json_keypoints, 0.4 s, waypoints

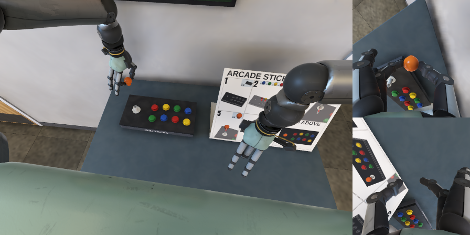R 357 -200 924, 0 1 -100, -94 35 0, 37, tips 0 -28 145, 23 98 133, 0 26 146, -23 98 133. L 614 301 904, 0 0 -100, 86 -51 0, 27, tips 0 23 144, 23 -78 145, 0 -22 146, -23 -84 142. Base. Head 8 60. Camera 122 9 1475, 49 7 -87, 14 -99 0
{"right": {"points": [356.3, -200.8, 1044.3, 383.3, -209.8, 924.3, 330.2, -189.9, 924.3], "thumb": [0.0, -27.9, 144.6], "index": [23.0, 98.4, 132.8], "middle": [0.0, 26.4, 146.2], "ring": [-23.0, 98.0, 133.2]}, "left": {"points": [613.7, 301.6, 1023.8, 634.1, 288.9, 903.8, 593.4, 313.3, 903.7], "thumb": [0.0, 22.9, 144.4], "index": [23.0, -78.3, 144.5], "middle": [0.0, -22.2, 145.9], "ring": [-23.0, -84.2, 142.3]}, "base": [0.0, 0.0, 0.000], "head": [0.139, 1.045]}

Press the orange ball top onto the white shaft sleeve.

{"right": {"points": [356.3, -200.9, 1044.3, 383.3, -209.9, 924.3, 330.1, -190.0, 924.3], "thumb": [0.0, -28.1, 144.6], "index": [23.0, 101.7, 129.5], "middle": [0.0, 26.1, 146.2], "ring": [-23.0, 102.2, 129.1]}, "left": {"points": [576.4, 280.5, 1055.8, 591.3, 274.3, 935.8, 560.9, 285.5, 935.8], "thumb": [0.0, 2.3, 136.6], "index": [23.0, -77.5, 144.9], "middle": [0.0, 7.9, 132.3], "ring": [-23.0, -80.2, 144.3]}, "base": [-0.1, -0.1, 0.000], "head": [0.137, 1.042]}
